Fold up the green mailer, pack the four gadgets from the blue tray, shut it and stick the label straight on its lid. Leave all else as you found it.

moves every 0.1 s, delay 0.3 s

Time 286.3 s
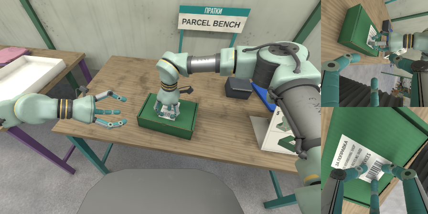C548 R508622349501600500469500405035t500474647i522513647m478513647e570546321 L463597330583545534525417549070t500543647i537479647m463478647e361555266 E500548

R544471484
R555477480
R561479478
R562480477
R562480477
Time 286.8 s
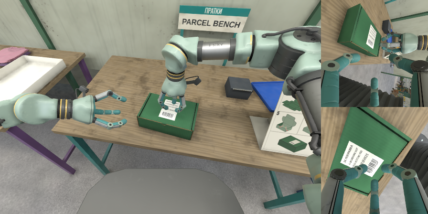C548 R514609347500600500469500405035t500474647i522513647m478513647e577537318 L463597329583545534525417549070t500543647i537479647m463478647e361555266 E500548

R561480477
R558481478
R543485483
R526491489
hold
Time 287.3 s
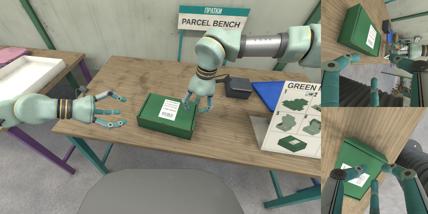C548 R537602339500600500469500405035t500474647i522513647m478513647e599532308 L463597329583545534525417549070t500543647i537479647m463478647e361555266 E500548

hold
hold
hold
hold
hold
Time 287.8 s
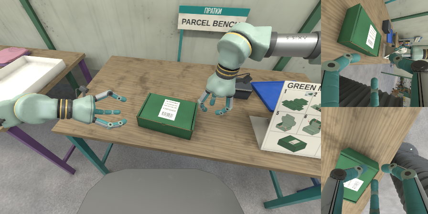C548 R547598335500600500469500405035t500474647i522513647m478513647e608530301 L463597330583545534525417549070t500543647i537479647m463478647e360555267 E500548

hold
hold
hold
hold
hold
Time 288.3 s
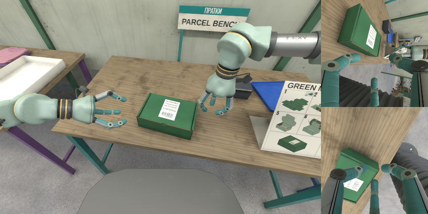C548 R547598335500600500469500405035t500474647i522513647m478513647e608530301 L463597329583545534525417549070t500543647i537479647m463478647e361555267 E500548

hold
hold
hold
hold
hold
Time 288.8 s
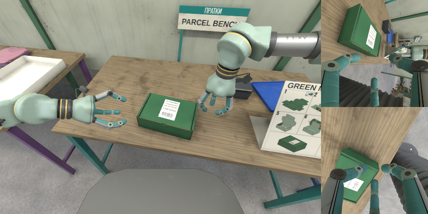C548 R547598335500600500469500405035t500474647i522513647m478513647e608530301 L463597329583545534525417549070t500543647i537479647m463478647e361555267 E500548

done
